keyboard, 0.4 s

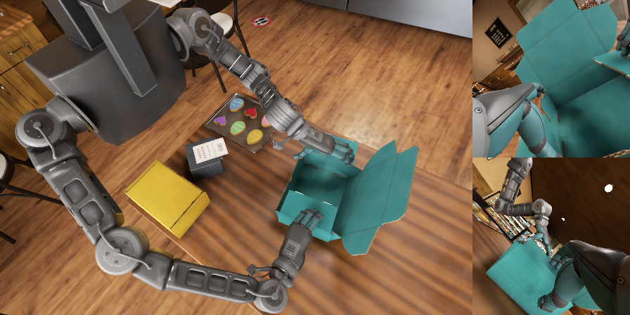R 98 766 271, 56 64 53, 23 -74 64, 65, tips 15 7 125, 21 88 125, 4 86 125, -13 87 122. L 170 766 480, 15 99 -5, -93 16 32, 96, tips 14 37 105, 21 -130 107, 4 -131 108, -13 -131 104. Base. Camera 839, -12 82 56, 99 14 0

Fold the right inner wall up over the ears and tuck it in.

R> x15 index 1 -2 0 L> s1 q1 thumb -1 0 1
